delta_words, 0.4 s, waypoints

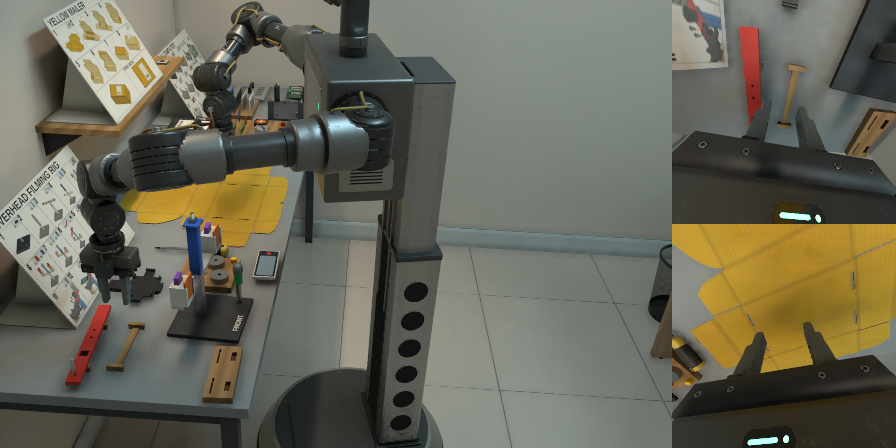R -303 886 1813, 0 100 0, 20 0 98, 53. L -442 886 1181, 0 100 0, 99 0 -12, 35. Base. Camera 1002, 2 50 86, 100 -4 0

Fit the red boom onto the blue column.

R down 18 tipaway 0 L down 19 tipaway 0 B500500500
